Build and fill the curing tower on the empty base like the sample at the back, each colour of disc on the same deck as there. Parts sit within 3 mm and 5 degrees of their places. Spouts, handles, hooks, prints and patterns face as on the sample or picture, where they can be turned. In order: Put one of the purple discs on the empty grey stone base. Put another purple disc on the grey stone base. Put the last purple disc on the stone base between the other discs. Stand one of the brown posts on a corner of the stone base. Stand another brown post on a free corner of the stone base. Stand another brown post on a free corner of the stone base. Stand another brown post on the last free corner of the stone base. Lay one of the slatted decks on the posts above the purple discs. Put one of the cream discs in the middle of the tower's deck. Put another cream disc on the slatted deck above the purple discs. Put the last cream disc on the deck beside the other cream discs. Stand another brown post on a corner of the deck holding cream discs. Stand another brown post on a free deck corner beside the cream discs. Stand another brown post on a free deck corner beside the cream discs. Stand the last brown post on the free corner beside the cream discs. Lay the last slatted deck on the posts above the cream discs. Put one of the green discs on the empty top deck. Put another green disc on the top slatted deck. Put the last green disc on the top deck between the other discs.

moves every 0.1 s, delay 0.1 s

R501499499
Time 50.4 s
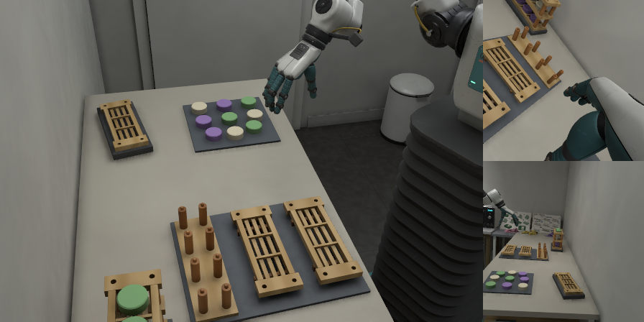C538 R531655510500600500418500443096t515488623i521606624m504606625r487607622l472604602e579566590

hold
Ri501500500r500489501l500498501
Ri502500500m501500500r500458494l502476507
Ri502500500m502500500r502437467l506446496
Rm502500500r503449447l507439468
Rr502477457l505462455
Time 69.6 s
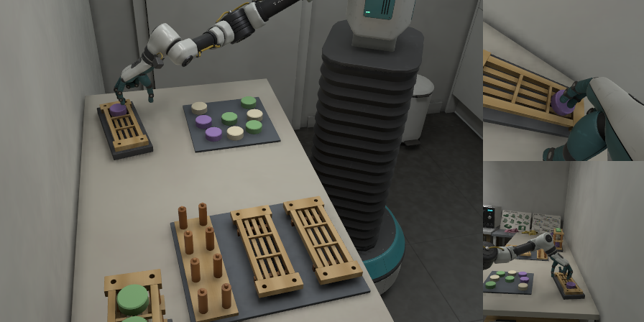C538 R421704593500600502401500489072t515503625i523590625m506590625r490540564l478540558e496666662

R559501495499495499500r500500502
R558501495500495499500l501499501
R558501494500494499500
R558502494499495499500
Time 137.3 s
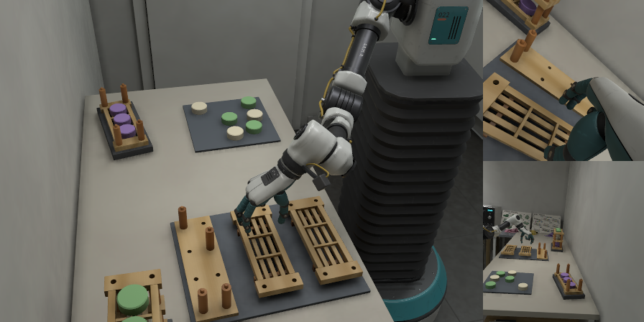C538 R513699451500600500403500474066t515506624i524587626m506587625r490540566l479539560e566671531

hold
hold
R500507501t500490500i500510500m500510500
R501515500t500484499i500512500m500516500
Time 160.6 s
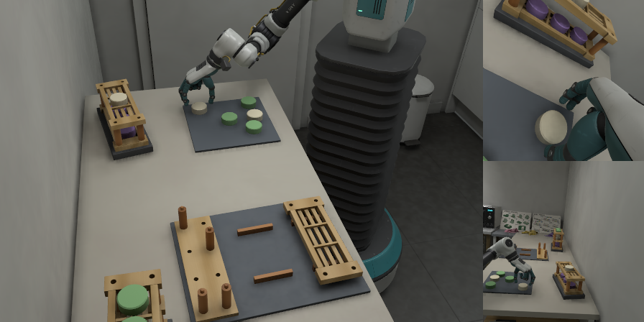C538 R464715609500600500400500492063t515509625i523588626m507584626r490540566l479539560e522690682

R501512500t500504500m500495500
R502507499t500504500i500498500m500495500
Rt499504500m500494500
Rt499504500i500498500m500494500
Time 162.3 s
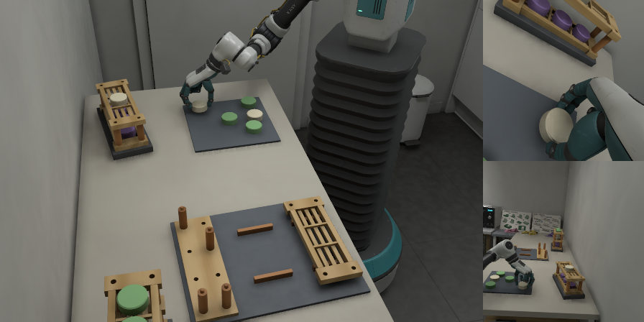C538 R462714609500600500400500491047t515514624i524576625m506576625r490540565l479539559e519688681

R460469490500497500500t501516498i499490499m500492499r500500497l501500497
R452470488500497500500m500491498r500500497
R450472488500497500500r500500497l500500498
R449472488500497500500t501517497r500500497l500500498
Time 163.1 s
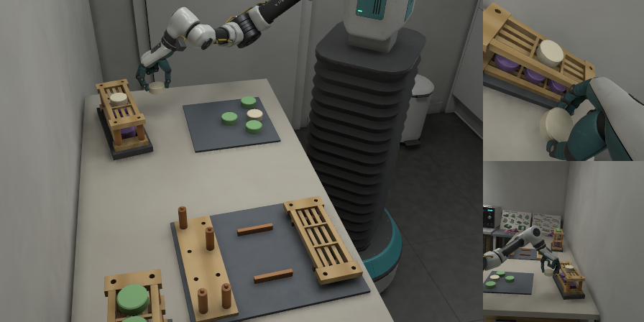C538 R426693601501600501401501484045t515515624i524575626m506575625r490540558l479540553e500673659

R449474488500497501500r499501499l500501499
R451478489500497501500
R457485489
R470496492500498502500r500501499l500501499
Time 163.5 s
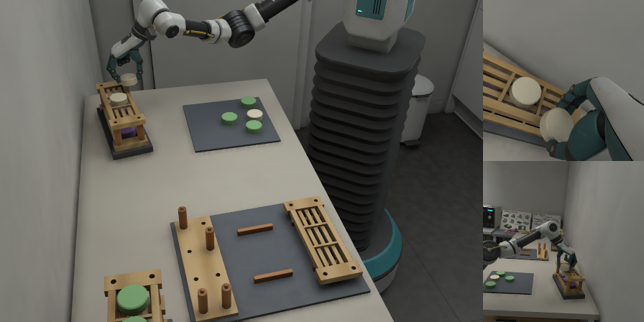C538 R406685597501600500402501480045t515515624i524575626m506575625r490541557l478541552e495661639

R483507495
R494511499
R500507500
hold
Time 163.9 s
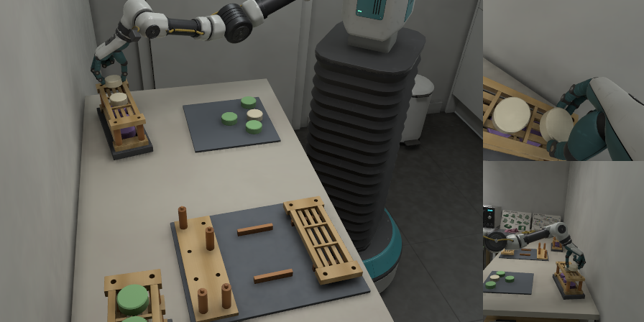C538 R399687595500600500402500479045t515515624i524575626m506575625r490542556l478542551e494657634

hold
R502498500
hold
hold
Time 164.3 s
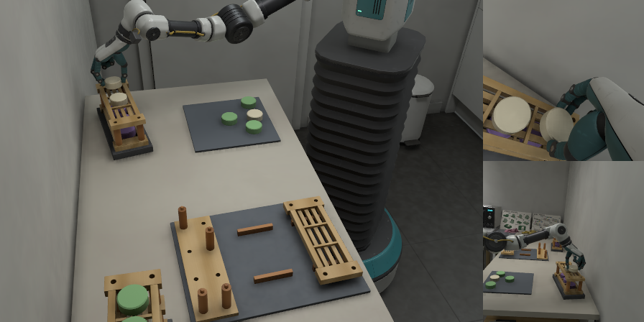C538 R399688595499600500402500479045t515515624i524575626m506575625r490542556l478542551e494657634

Rt500516498r500501500
hold
R503497502
hold
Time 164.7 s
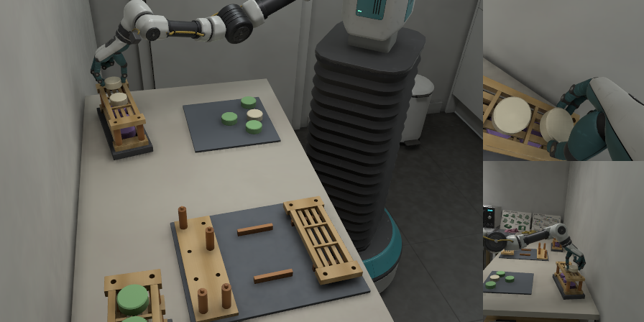C538 R399687595499600500402500479045t514515624i524575626m506575625r490543556l478542551e494657634

hold
R502497501
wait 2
R502500501502500501500
R503504500504499503500
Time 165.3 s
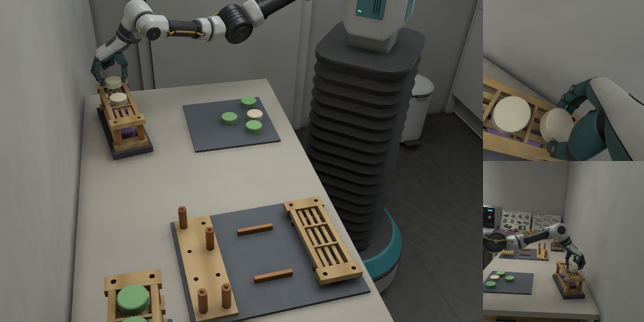C538 R399687595499600501402499479045t514515624i524575626m506575625r490543556l478542551e494657634

R503509500504499503500
R503511500
R502510500
R502509501
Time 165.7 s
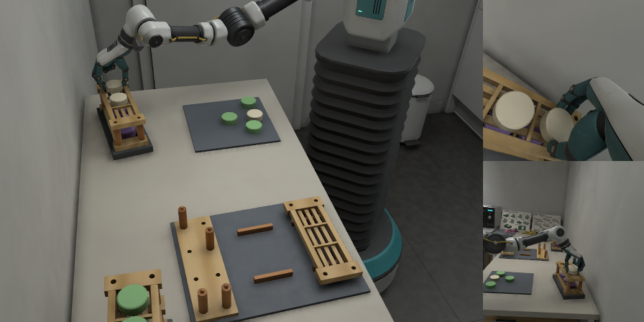C538 R399692595497600505403498478045t514515624i524575626m506575625r490543556l478542551e496660634

hold
R502500501
hold
hold
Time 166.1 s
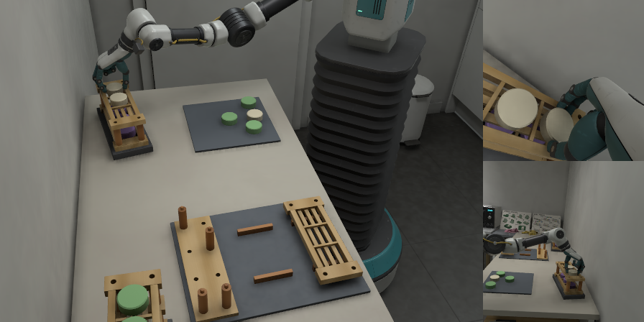C538 R399693595497600505402498478045t514515624i524574626m506575625r490543556l478542551e496660634

Rt501509499i500495499m500496499
R502498501t501500500i500500501m500499500
Rt500498500i500502500m500502500
R502497501t500496500i500504500m500504500
R502492501t500491500i500512499m500511500r500499502l500499501
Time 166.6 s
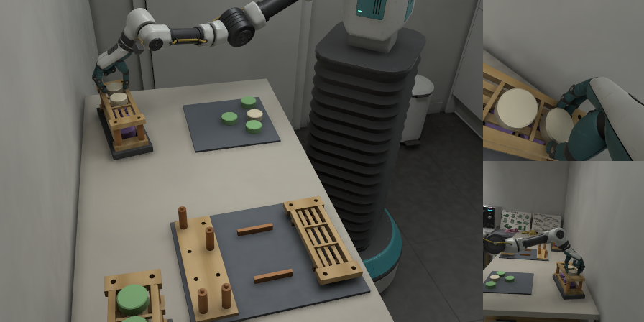C538 R399693595497600505402498478050t514512624i524577626m506577625r490543556l478542551e496660634

R503484501t500486500i500515499m500514500r500498504l501497503
R506474501500501501500t501492500i500510500m500510500r500499503l500499504
R512470501500502500500t501498500r500499506l500499503
R524476502500504500500t501502500r500499505l500501504
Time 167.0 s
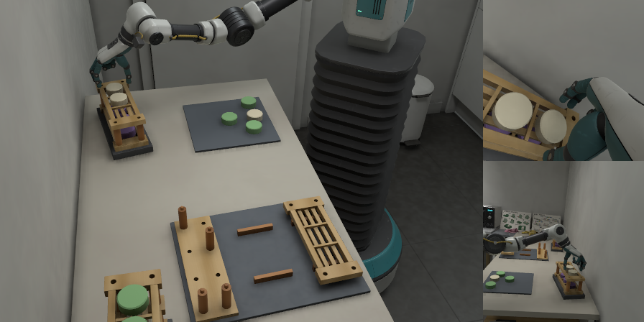C538 R401686595496600505402497479074t515502624i524591626m506590625r490541561l478540555e495660635

R535487502499506499500i500499500r500499505l501499504
R545501503499508499500t500501500r500500502l501499504
R549511504498509499500r500500502
R551519504498509499500
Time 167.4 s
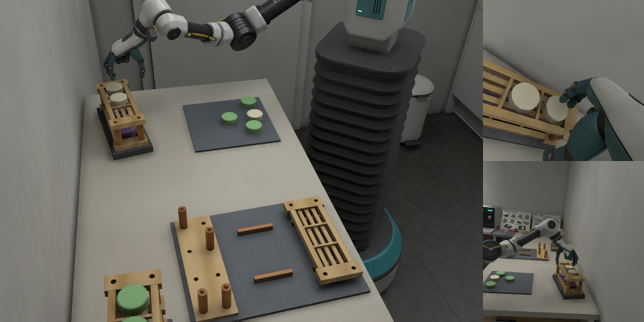C538 R416685596497600504401497489072t515503624i524590626m506590625r490540565l479539559e499670644

R550523504498509498500
R550525503498509498500
R549526503499509498500
R546528503499509499500
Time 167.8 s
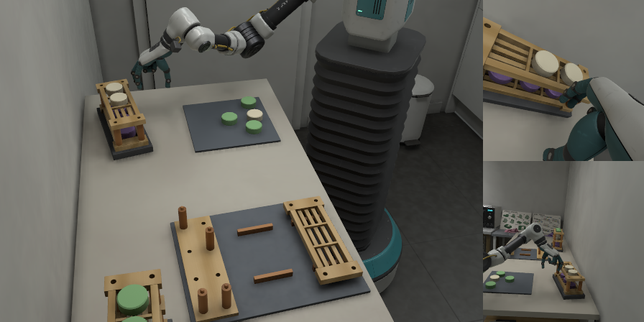C538 R435694598499600501400499501072t515503624i524590626m506590625r490540566l479539560e507681653

R541531503499508499500
R529529502499505499500
R516523501
R506512500500501499500
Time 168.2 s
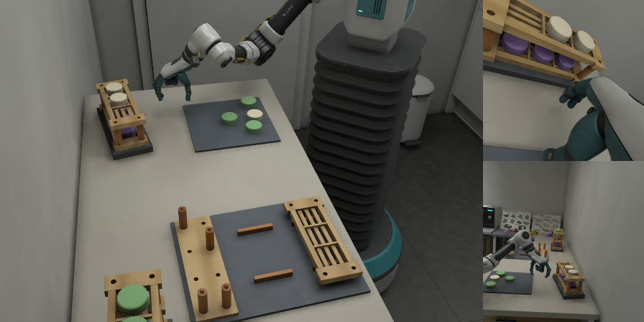C538 R446706598499600500400499508072t515503624i524590626m506590625r490540566l479539560e516689656

hold
R501499499
hold
hold
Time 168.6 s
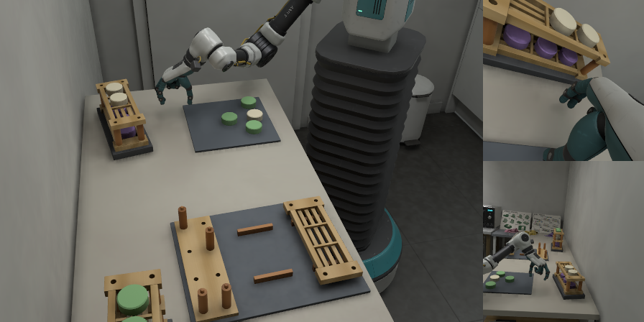C538 R447707598500600500400500509072t515503624i524590626m506590625r490540566l479539560e516689656

hold
hold
R500499500
hold
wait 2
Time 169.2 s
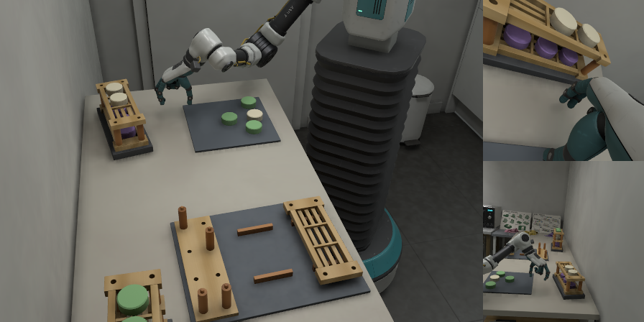C538 R446707598500600500400500509072t515503624i524590626m506590625r490540566l479539560e516689656

hold
B501505497
B504515491
B507526485
B509536479
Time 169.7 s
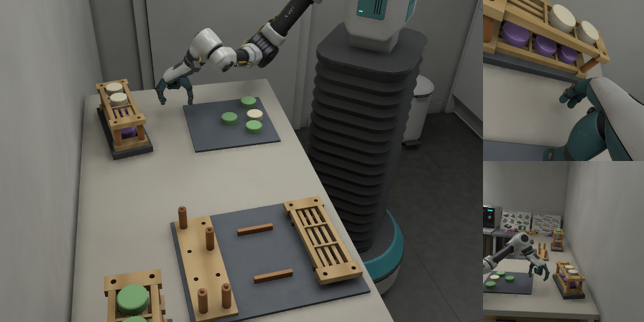C538 R449708599500600500401500511072t515503624i524590626m506590625r490540566l479539560e521690654

B511545474
R502498498 B514553469
B516559465
B517564462
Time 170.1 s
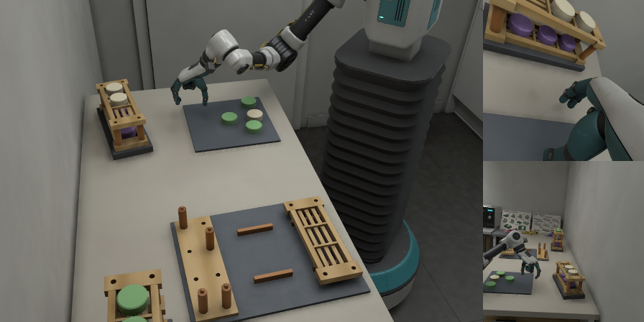C538 R463707597500600500402500520072t515503624i524590626m506590625r490540566l479539560e538690646

B518567461
B519567461
B518566461
B517563462
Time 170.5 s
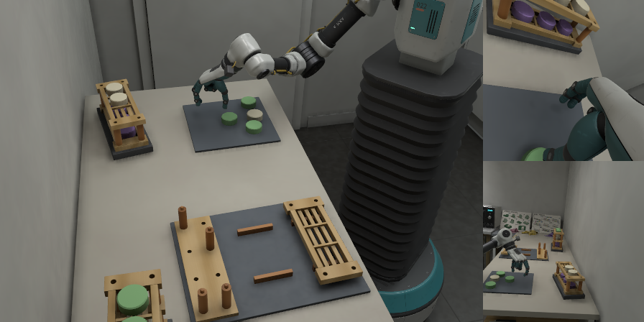C538 R479707593500600500405500531072t515503624i524590626m506590625r490540566l479539560e560689634

B516560464
B515555468
B513547472
B510538477
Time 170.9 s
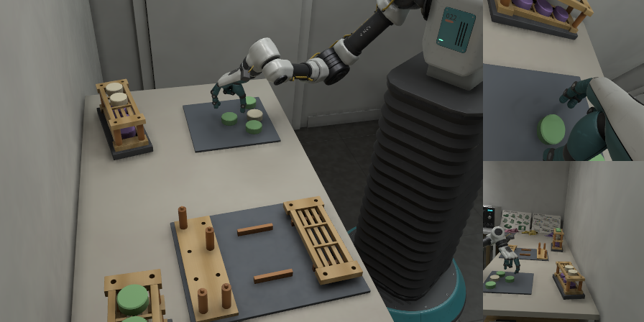C538 R492707589500600500408500540072t515503624i524590626m506590625r490540566l479539560e576689622

B507529483
B504518490
hold
hold
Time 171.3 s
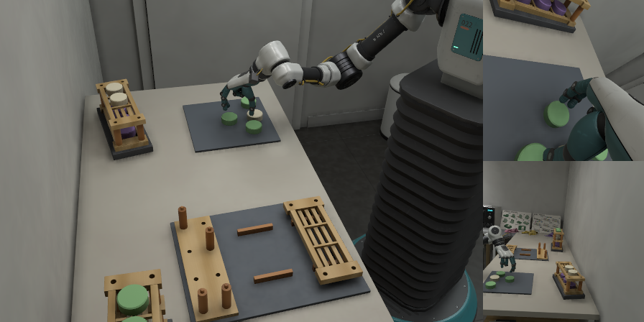C538 R497707587500600500410500543072t515503624i524590626m506590625r490540566l479539560e582689617

hold
hold
hold
hold
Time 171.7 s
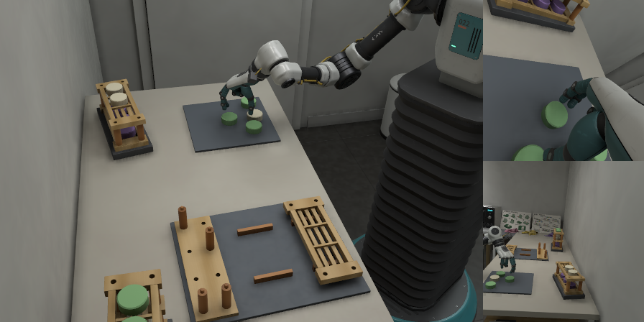C538 R497707588500600500410500543072t515503624i524590626m506590625r490540566l479539560e582689617

hold
hold
hold
R509498507
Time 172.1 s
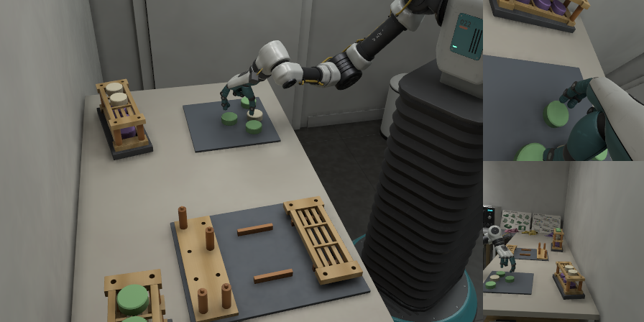C538 R497707587500600500410500543072t515503624i524590626m506590625r490540566l479539560e582689617

R518497514
R529497523
R533498527
R528504522
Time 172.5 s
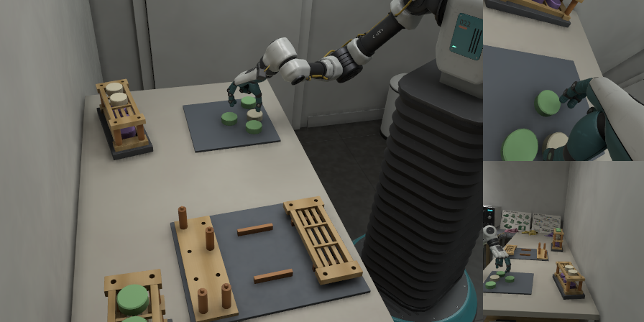C538 R506707595500600500410500543072t515503624i524590626m506590625r490540566l479539560e586687634

R517509513
R507509503
hold
hold
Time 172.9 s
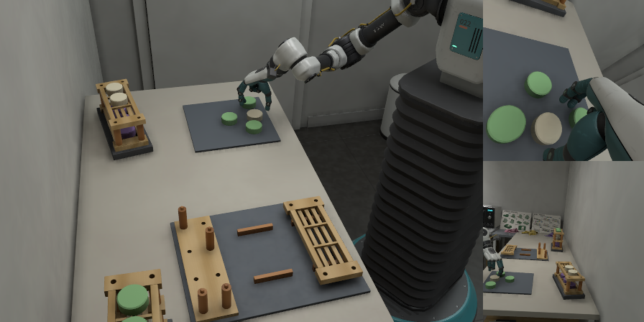C538 R510710598500600500410500543072t515503624i524590626m506590625r490540566l479539560e589684641

hold
hold
R501504500t500505500i500496500m501495500
R501509500
R501514499i500496500m500495500
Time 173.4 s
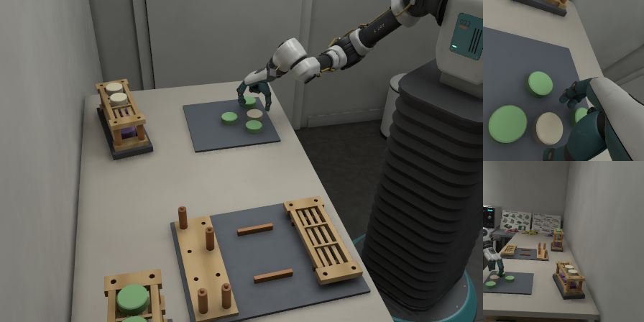C538 R510711598500600500410500543067t515506624i524587626m506587625r490540566l479539560e590685641

R500515499t500504500i500496500m500495500
R500514499t500504500i500496500m500495500
R501511499t500504500i500496500m500495500
R501506499t500504500i500495500m500495500
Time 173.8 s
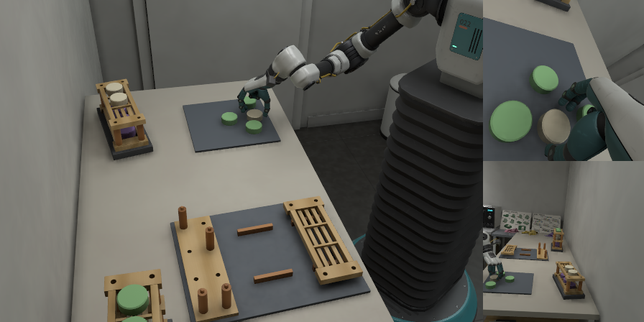C538 R510717598500600500410500543057t515511624i524583626m506581625r490540566l479539560e593688639

R501502499t500504500i500495500m500495500
Rt500504500i500495500m500495500
Rt500504500i500494500m500495500
Rt500499500i500494500m500501500
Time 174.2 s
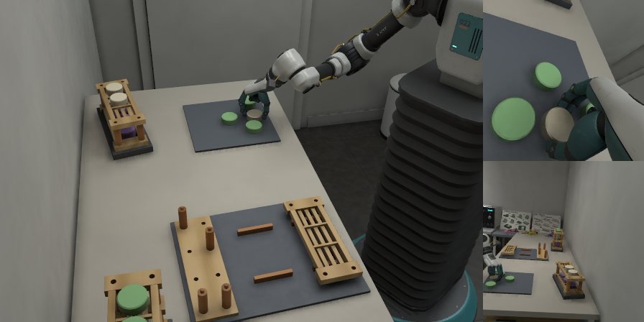C538 R510719598500600500410500543048t515513625i524576626m506576626r490540566l479539560e593688639

Rt500504500i500499500m500499500
Rt500511499i499497499m500496499r500500498l500501498
Rt501518498i499494499m500492498r500500497l501500497
Ri499493499r500500497l501500497
Rt501517497i499491498m500491497r500500497l501500497
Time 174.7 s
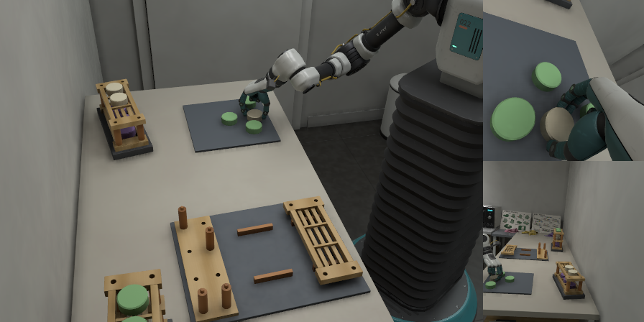C538 R510719598500600500410500543046t515515625i524576626m506575625r490540564l479539557e593688639

R500497499i499490498r500500497
R500493500r500500497l500500498
R498486501500499500500i499491499m500491498r500500497l500500498
R490479505500498500500
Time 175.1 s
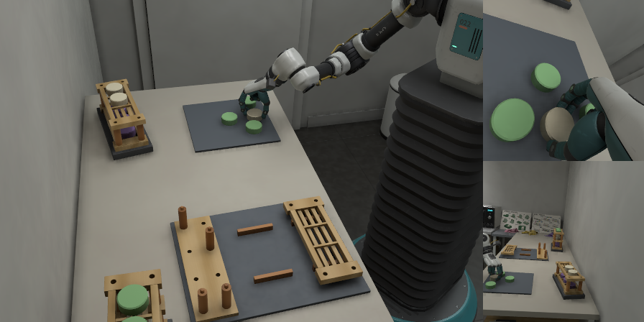C538 R510717599500600500410500543045t515515624i524575625m507575625r490540560l479539554e592687640

R480473511500496500500r500501497l500501498
R469469517500494500500
R463468521500493500500
R460467522500493500500r499501499l500501499
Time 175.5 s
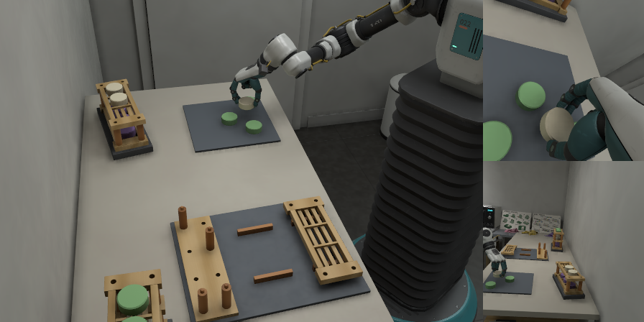C538 R499706605501600500407501536045t515515624i524575626m507575625r491541557l479540552e582672650

R460467522500494501500
R459467522500493501500
R460468522500493501500r500501499l500501499
R460468522500493500500
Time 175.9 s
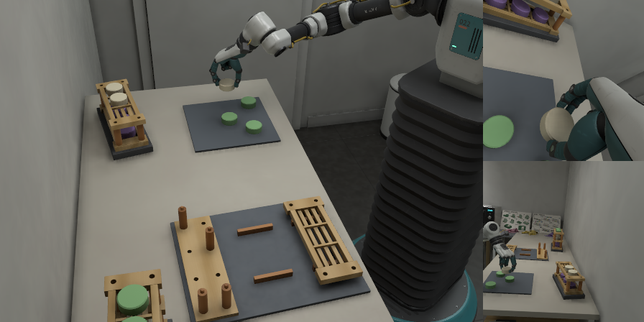C538 R483694614500600500404500527045t515515624i524575626m507575625r490542557l478541551e573658653

R463470521500494500500
R471476516500495500500
R479482512500496501500
R490489505
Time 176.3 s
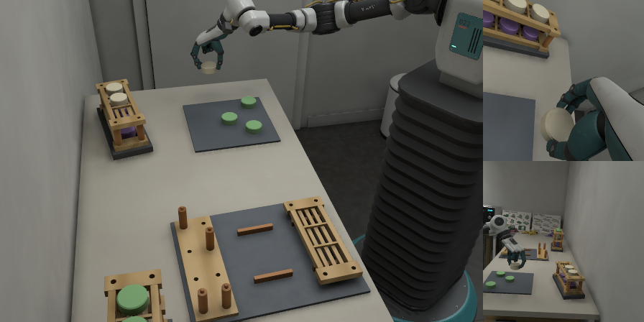C538 R470685621501600500402501520045t515515624i524575626m507575625r490542556l478542551e567657646

R497494502
hold
hold
hold
B501497504
